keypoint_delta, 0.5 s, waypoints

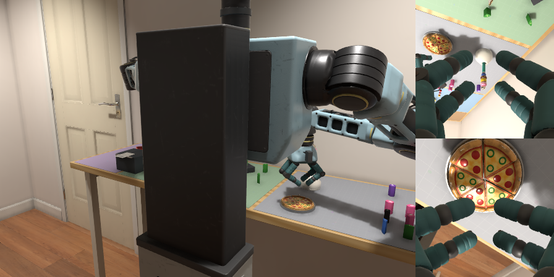R 288 367 926, 0 100 0, 99 0 13, 15, tips 19 -16 111, 19 15 110, -19 16 111, -19 -15 111. L 120 154 1158, 37 93 -8, 20 0 98, 21, tips 19 18 130, 19 -19 131, -19 -19 130, -19 19 130. Base. Camera 1245, 0 22 97, 100 1 0

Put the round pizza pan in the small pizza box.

R500500500404500488596500513t500451520i500548521m500548521r500452521 L500500500497500484503500516t500495498i500511497m500509498r500490497 B500500500
